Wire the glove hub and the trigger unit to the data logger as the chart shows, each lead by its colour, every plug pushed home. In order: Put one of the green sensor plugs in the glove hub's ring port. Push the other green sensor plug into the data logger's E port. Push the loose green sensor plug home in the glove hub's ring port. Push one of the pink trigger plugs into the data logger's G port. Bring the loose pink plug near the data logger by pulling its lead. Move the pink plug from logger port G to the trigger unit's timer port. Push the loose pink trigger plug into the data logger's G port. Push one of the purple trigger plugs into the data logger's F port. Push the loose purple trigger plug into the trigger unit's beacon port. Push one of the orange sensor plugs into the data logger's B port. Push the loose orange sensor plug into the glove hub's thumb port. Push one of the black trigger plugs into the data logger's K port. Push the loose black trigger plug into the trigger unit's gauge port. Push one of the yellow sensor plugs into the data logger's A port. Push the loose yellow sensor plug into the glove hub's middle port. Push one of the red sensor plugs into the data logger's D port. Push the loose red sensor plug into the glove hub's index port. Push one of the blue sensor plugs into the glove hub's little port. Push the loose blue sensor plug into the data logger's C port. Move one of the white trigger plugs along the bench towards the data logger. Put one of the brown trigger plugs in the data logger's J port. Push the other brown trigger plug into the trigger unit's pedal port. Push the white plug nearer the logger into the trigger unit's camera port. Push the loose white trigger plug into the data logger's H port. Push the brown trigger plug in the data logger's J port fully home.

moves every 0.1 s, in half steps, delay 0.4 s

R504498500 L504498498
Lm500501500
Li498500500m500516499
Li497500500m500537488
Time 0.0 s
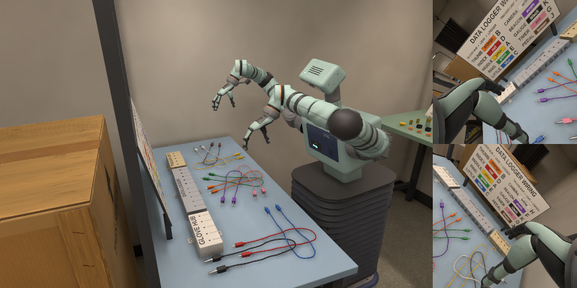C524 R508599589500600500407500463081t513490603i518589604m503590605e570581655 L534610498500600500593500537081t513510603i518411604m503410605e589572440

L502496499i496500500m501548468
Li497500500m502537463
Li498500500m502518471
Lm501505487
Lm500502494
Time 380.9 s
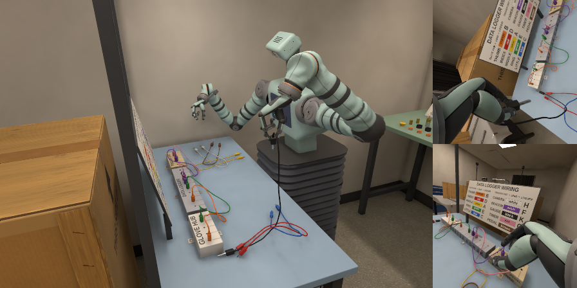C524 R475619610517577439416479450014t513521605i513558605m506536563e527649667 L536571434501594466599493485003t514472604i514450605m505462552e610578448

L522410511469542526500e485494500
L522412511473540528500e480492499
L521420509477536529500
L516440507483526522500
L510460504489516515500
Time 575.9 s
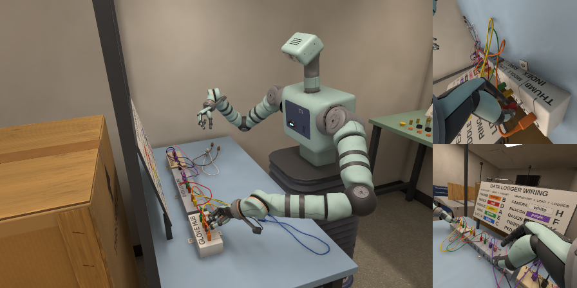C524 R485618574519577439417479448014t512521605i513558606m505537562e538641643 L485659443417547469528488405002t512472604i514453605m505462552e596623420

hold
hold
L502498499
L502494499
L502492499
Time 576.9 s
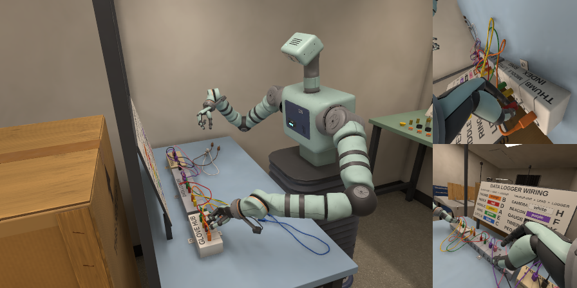C524 R485618573519577439417479448014t512521605i513558606m505537562e538641643 L485659443418548469528488405002t514472604i514453605m505462552e597623419

hold
hold
hold
L503496501503500501500
L503496501505500502500
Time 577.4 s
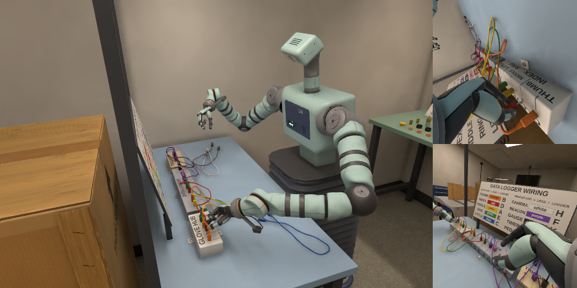C524 R485618574519577439417479448014t512521605i513558606m505537562e538641643 L485658443417548469528488405003t514473604i514453605m505462552e597623419

L503496501509500505500
L503496501511500506500
L502496499509500505500
L500496500506500504500
L501498502503500503500
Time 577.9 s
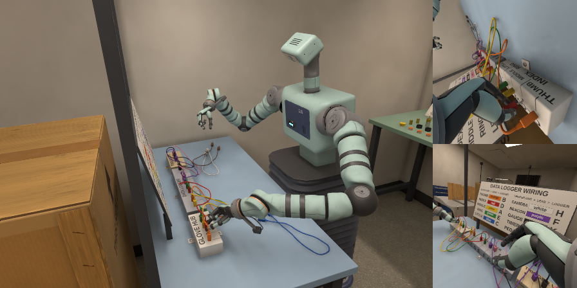C524 R485618574519577439417479448014t512521605i513558606m505537562e538641643 L485658443417547471529493404003t514473604i514453605m505462552e597623419

hold
L503496501
hold
hold
hold
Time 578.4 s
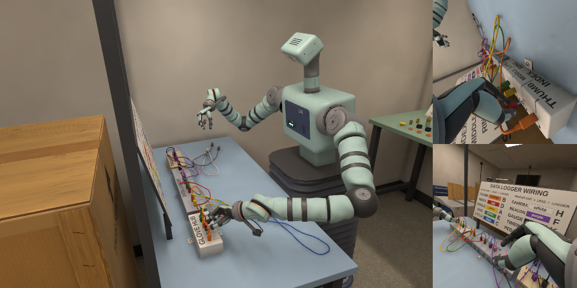C524 R485618574519577439417479448014t512521605i513558606m505537562e538641643 L485658443415546474529498404003t514473604i514453605m505462552e598625420

hold
L503498501
L503500501
L502502499
L502504499
L503504501
L503502501
L501502502
Lt501491498i501509497
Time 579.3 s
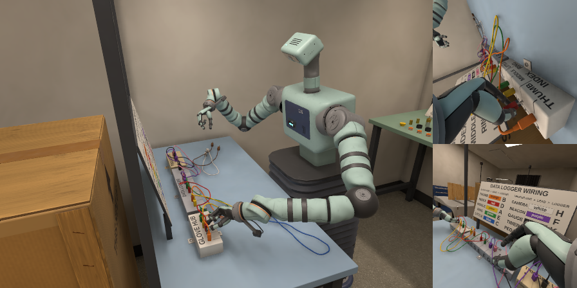C524 R485618574519577439417479448014t512521605i513558606m505537562e538641643 L485659443415546474529498404003t514473604i514453605m505462552e598626420

Lt501489497i501511496
Lt502487496i502513495
Lt503485495i503515494
Lt503484494i503517493
Lt503482493i503519491
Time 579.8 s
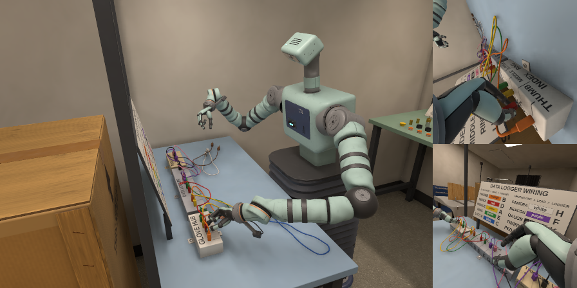C524 R485618574519577439417479448014t512521605i513558606m505537562e538641643 L485660443415546474529498404003t513473604i513453605m505462552e598626421

hold
Li501520490
hold
Lt503480491i502523488
L504504498t504473487i505527484
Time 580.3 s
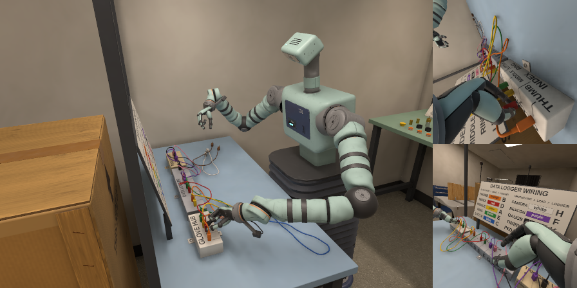C524 R485618574519577439417479448014t512521605i513558606m505537562e538641643 L484660443415546474529498404001t514471604i516453606m505462552e598626421

L502508499t505472486i506528484
L501514497t505472486i506529483
L502518495
L503518497
L501518497
